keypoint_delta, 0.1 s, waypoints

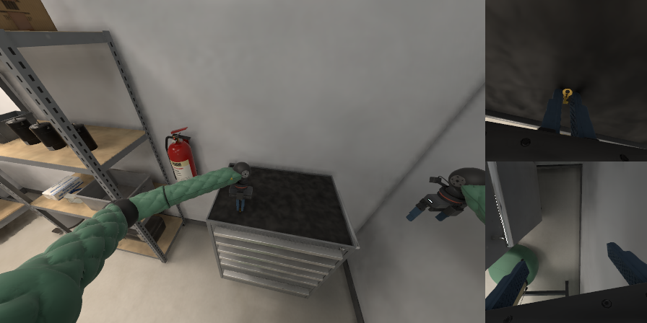R 737 587 372, 0 100 0, 100 0 0, 110. L -15 712 508, -5 94 -33, 99 0 -13, 13. Base. Head 0 38. Camera 1686, 0 62 78, 100 0 0

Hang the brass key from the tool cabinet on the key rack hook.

R500499499500500501500500501 L500492499497500502506500501 B500500500 E500500
